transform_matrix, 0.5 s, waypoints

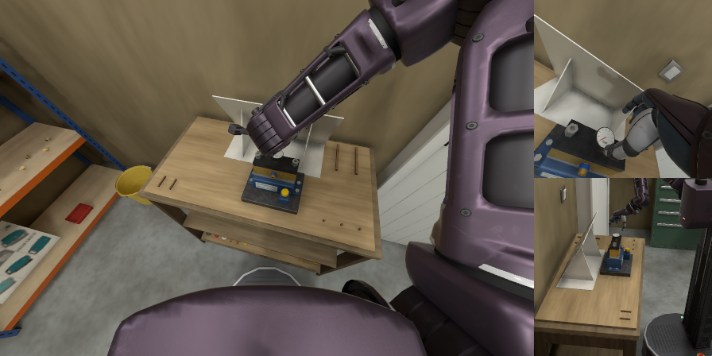R 473 -31 261, 20 2 -98, 89 -42 17, 40, tips 12 3 104, 13 75 105, 5 36 62, -8 34 55, -18 33 50. Base. Head 0 57. Camera 121 -2 623, 54 0 -84, 0 -100 0
matrix: 0.404 0.893 0.199 0.473 0.909 -0.416 0.023 -0.031 0.103 0.172 -0.980 0.261; gripper: 0.040; thumb: 0.012 0.003 0.104; index: 0.013 0.075 0.105; middle: 0.005 0.036 0.062; ring: -0.008 0.034 0.055; little: -0.018 0.033 0.050
base: 0.000 0.000 0.000
head: 0.001 0.997

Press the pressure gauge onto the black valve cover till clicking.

matrix: 0.045 0.972 0.231 0.473 0.999 -0.049 0.011 -0.031 0.022 0.231 -0.973 0.279; middle: 0.005 0.037 0.062; little: -0.017 0.033 0.049
base: 0.000 -0.001 0.000
head: -0.017 0.989
